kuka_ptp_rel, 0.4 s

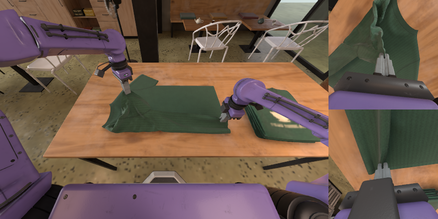R joints 100 78 81 124 -53 -109 -10, 414 -307 51, 0 0 -100, 100 0 0, 4. L joints 145 13 23 87 3 -87 -2, 520 187 150, -14 0 -99, 76 65 -10, 2. Torso joints 636. Base. Head 0 54. Camera 123 0 542, 58 0 -81, 0 -100 0

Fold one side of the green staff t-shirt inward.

R: PTP_REL {A1 0.23, A2 0.15, A3 0.04, A4 0.14, A5 0.27, A6 -0.28, A7 0.14}
R: GRIP(5.1)
L: PTP_REL {A1 0.27, A2 0.08, A3 -0.05, A4 0.19, A5 0.05, A6 -0.06, A7 0.01}
L: GRIP(1.3)
